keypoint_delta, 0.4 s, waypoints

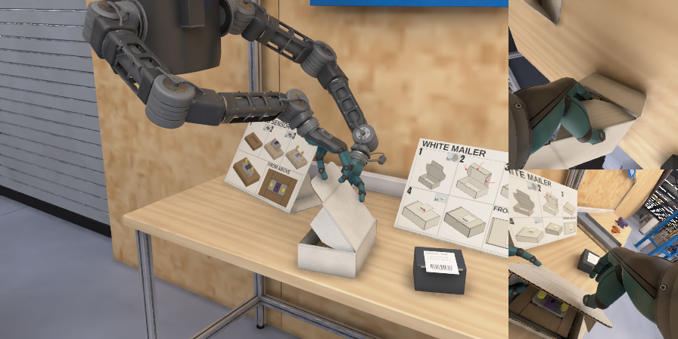R 206 504 1472, 6 100 -2, 91 -7 -40, 37, tips 15 21 124, 21 73 125, 4 73 125, -13 73 122. L 277 639 1598, 3 47 -88, 73 -61 -30, 54, tips 15 -11 124, 21 -81 125, 4 -79 125, -12 -76 122. Base. Camera 758, -1 31 95, 100 2 0

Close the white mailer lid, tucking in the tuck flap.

R450536520534502486524489490t500500500i500500500r500499500 L500500501488510504511491496t503488499i500507499m500499500r500499500
